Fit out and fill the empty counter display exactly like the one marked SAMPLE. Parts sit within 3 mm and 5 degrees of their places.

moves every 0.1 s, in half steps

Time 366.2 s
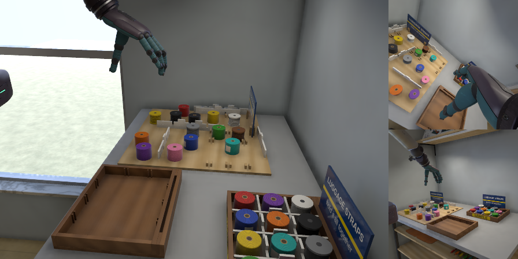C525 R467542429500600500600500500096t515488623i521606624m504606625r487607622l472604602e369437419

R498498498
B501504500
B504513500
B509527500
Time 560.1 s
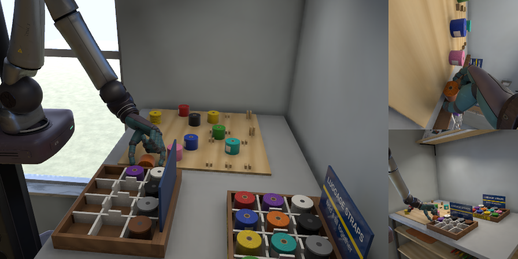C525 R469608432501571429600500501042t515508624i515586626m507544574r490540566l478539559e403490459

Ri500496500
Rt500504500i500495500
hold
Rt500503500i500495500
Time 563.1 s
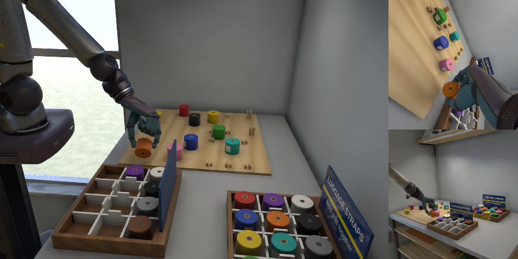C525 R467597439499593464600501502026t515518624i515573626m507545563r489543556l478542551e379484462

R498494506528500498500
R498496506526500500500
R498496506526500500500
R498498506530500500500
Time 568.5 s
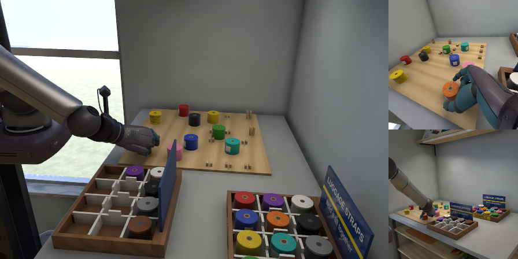C525 R464605453499571571600500502041t514508625i515585626m507544569r490541560l478541555e373512400

R500494502m500500505
R500482502m500499504r501499503l501500502
R500470502494498500500l501500502
R498468502484494498500m500500502r500499503
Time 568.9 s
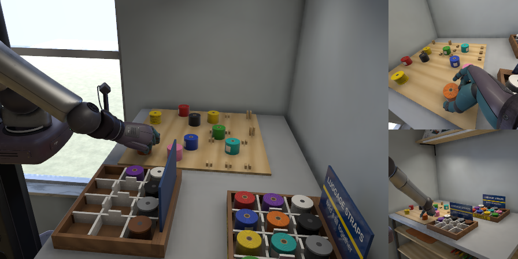C525 R464602453499572570600500502041t515508625i515585626m507543573r490540564l479540559e372511401

R498472504472488498500
R500478506464486497500r500500502
R500480508460484497500
R500480506460484495500r500501501
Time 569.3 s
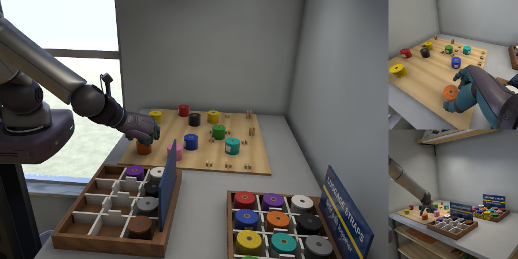C525 R464599453495583555600500509041t515508625i515585626m507544574r490540566l479539559e373501412

R498482506460484495500
R496482506462484495500
R496484506466486494500
hold
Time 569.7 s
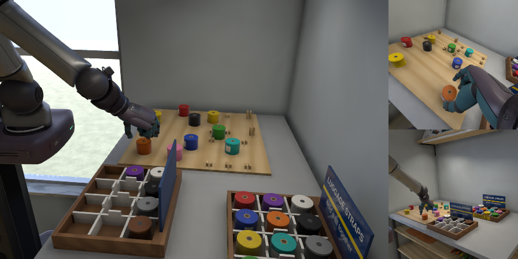C525 R464597454493593537598500517041t515508625i515585626m507544574r490540566l479539559e374494424

R498492502
hold
hold
hold
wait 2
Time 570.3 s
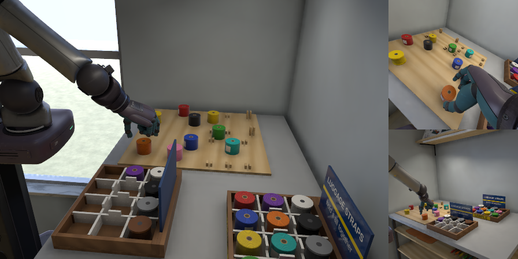C525 R464596454493594534598500519041t515508625i515585626m507544574r490540566l479539559e373492428

R500510500
R500522502
R500530502498502500500
R500532502
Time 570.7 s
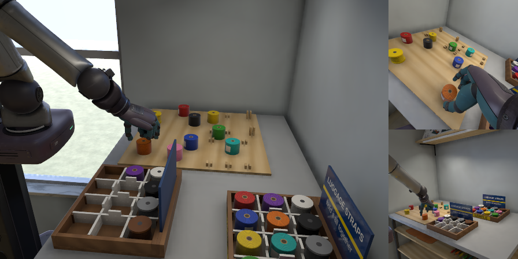C525 R464599454493594534598500518041t515508625i515585626m507544574r490540566l479539559e375493425

R500526500
R498520500500500498500
R498512500
hold
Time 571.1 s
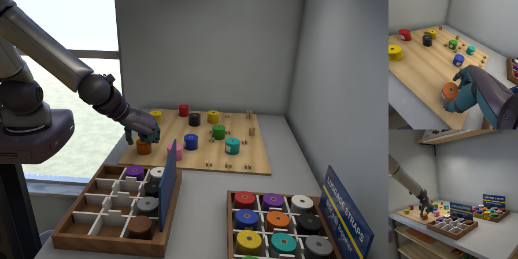C525 R464603454494594534598500518041t515508625i515585626m507544574r490540566l479539559e376495422

hold
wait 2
Rt500504500i500497500
hold
hold
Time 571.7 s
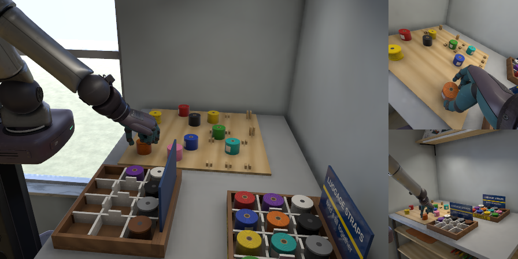C525 R464603454494594534598499518036t515512625i515582626m507544574r490540566l479539559e376495421

Rt500503500i500496500
Rt500503500
Rt500503500i500495500
Rt500504500i500494500
Ri500494500
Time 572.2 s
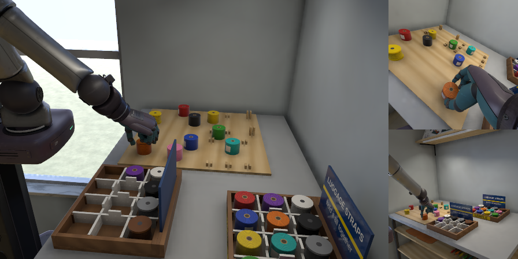C525 R464603454494594534598499518030t514515625i515577626m507544574r490540566l479539559e376495421

Rt500504500i500493500
Rt501501500i501497500
Rt501506499i501493498m500500498r500500499l500500499
Rt501508499i501492498m500500497r500500497l500500497
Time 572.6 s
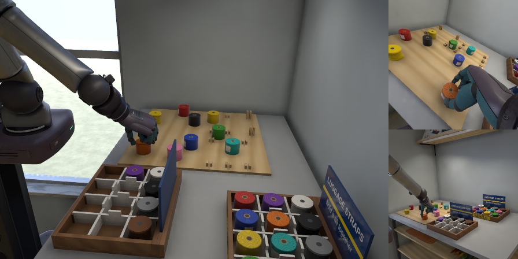C525 R464603454494594534598499518028t515516625i515573626m507544574r490540566l479540559e376495421

R498492500t501509499i501491499m500500497
R498478500t500509499m500500497r500500497
R500458494i501492499m500500497r500500497l501501498
R500440484m500500497l501501498
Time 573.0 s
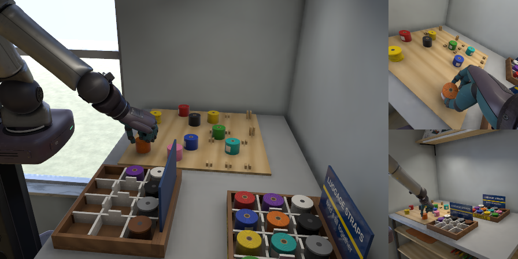C525 R464600454494594534598499518027t515516624i515573626m507544570r490540562l479540556e375494424

R499436460500494500500m500500497r500500497l500501498
R501442428500484500500
R503454398500474500500t501508499m500500497r500501498l500500498
R502466376500464502500
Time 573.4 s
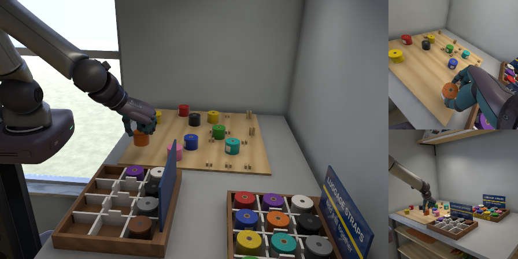C525 R464591445493594533597499524027t515516624i515573626m507544566r490540559l478541554e371492427

R502478364500460502500
R500488360500458502500r499501499l500501499
R502494362500458500500
R500496366500460500500
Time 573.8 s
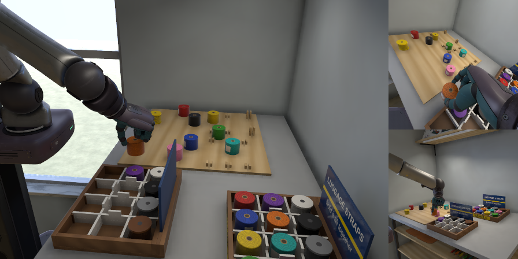C525 R464588424485594531590500544027t515516624i515573626m507544565r490542558l478541552e373500414

R500498376500462500500
R500502386500466502500
R501506402500472502500
R501510418500480502500
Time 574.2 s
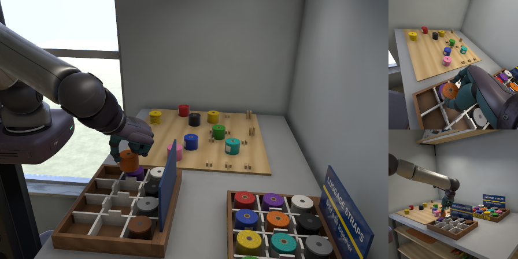C525 R464588405480594528580499561027t515516624i515573626m507544565r490542558l478542552e379510403

R499514438500488500500
R499520462
R498520480
R498514492498498500500
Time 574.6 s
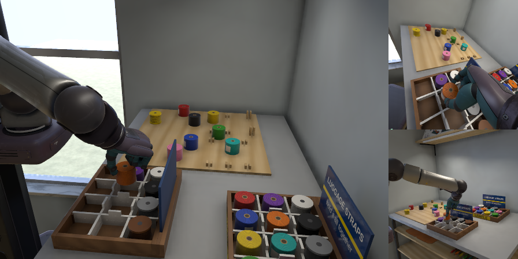C525 R464591397478594527576499565027t515516624i515573626m507544565r490542558l478542552e381515398

hold
hold
hold
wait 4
R500510504
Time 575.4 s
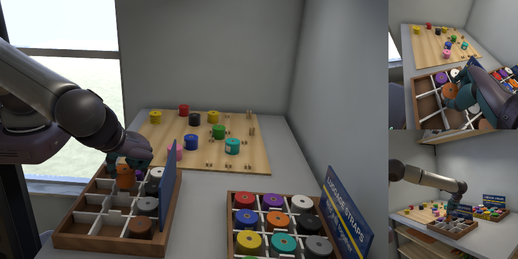C525 R464592396478594526576500565027t515516624i515573626m507544565r490542558l478542552e382515398

R502524504
R504538504
R502542504
R500542504
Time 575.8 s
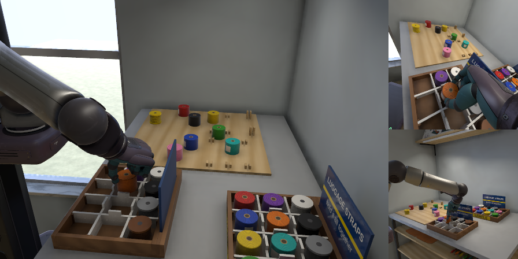C525 R465597397478594526576500565027t515516624i515573626m507544565r490542558l478542552e383517396

R498536502
R498528502
R500520502
hold
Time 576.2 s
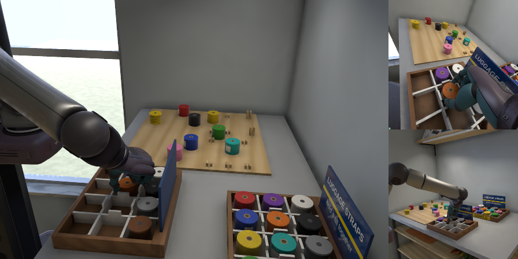C525 R465602397478594526576500565027t515516624i515573626m507544565r490542558l478542552e383519395

hold
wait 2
Rt500506499i500494499
Rt500502500i500498500
Rt500499500i500501500
